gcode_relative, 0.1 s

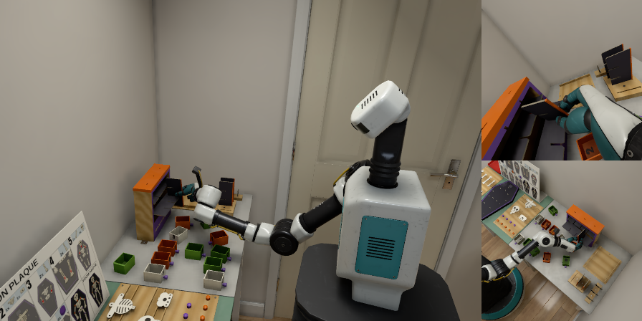R 712 -346 139, 91 0 -42, -4 -99 -10, 0, tips 13 42 124, 23 53 125, 7 58 126, -10 43 56, -22 42 51. Base. Camera 133 801 831, 25 -89 -39, -96 -29 5

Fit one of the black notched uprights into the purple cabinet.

G4 P0
